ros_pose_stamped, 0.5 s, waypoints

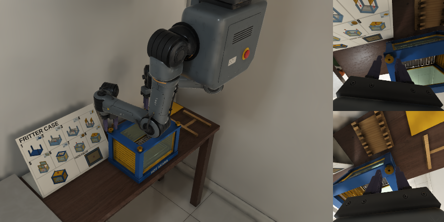R 407 -100 232, 1 0 -100, -23 -97 0, 38. L 408 180 232, 1 0 -100, -40 -92 0, 38. Base. Camera -546 985 1195, 50 -65 -57, -76 -65 7
right_pose: {position: {x: 0.4073, y: -0.1000, z: 0.2324}, orientation: {x: 0.993, y: -0.116, z: 0.003, w: 0.000}}
right_gripper: {position: 0.0377}
left_pose: {position: {x: 0.4079, y: 0.1797, z: 0.2324}, orientation: {x: 0.979, y: -0.203, z: 0.003, w: 0.000}}
left_gripper: {position: 0.0381}
base: {forward: 0.0000, left: 0.0000, turn_left: 0.000}

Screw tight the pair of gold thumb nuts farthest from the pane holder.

right_pose: {position: {x: 0.3820, y: -0.1020, z: 0.2477}, orientation: {x: 0.967, y: 0.256, z: 0.000, w: 0.001}}
left_pose: {position: {x: 0.3817, y: 0.1786, z: 0.2471}, orientation: {x: 0.988, y: 0.157, z: 0.000, w: -0.001}}
base: {forward: 0.0000, left: -0.0002, turn_left: 0.000}
